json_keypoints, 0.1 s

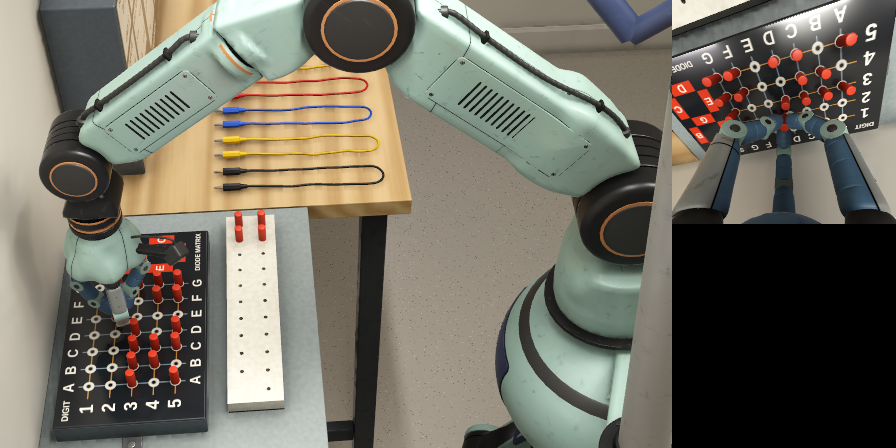R 539 163 76, -1 -1 -100, 40 92 -1, 5, tips 0 -10 145, 10 5 145, -9 5 145. Base. Camera 57 838 1036, 20 -67 -72, -96 -29 1
{"arm": {"points": [540.7, 163.4, 195.6, 534.1, 151.4, 75.8, 543.9, 174.0, 75.5], "thumb": [0.0, -9.7, 145.2], "index": [9.8, 5.2, 145.1], "middle": [-8.8, 4.9, 145.2]}, "base": [0.0, 0.0, 0.000]}

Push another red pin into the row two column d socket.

{"arm": {"points": [546.8, 171.2, 191.6, 540.2, 157.8, 71.7, 551.7, 184.5, 71.6], "thumb": [0.0, 7.4, 135.1], "index": [-12.3, -7.6, 129.2], "middle": [13.2, -7.8, 128.3]}}
